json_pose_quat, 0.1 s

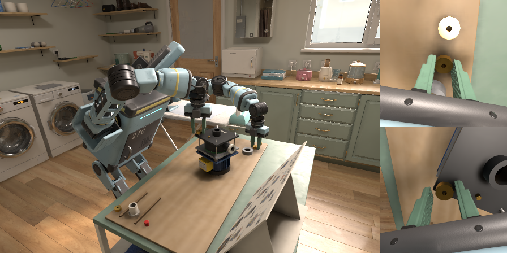R 455 -18 204, -1 -1 -100, 96 29 -1, 34. L 634 276 28, 0 1 -100, 97 -25 0, 25. Base. Camera 931 -845 633, -49 78 -39, 86 52 -5
{"right": {"position": [0.455, -0.018, 0.204], "rotation": [0.001, -0.595, -0.803, 0.004], "gripper": 0.034}, "left": {"position": [0.634, 0.276, 0.028], "rotation": [0.005, -0.791, -0.612, -0.002], "gripper": 0.025}, "base": [0.000, 0.000, 0.000]}

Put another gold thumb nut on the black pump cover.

{"right": {"position": [0.455, -0.019, 0.204], "rotation": [-0.001, -0.389, -0.921, 0.003], "gripper": 0.037}, "left": {"position": [0.635, 0.275, 0.028], "rotation": [0.004, -0.791, -0.612, -0.003], "gripper": 0.011}}
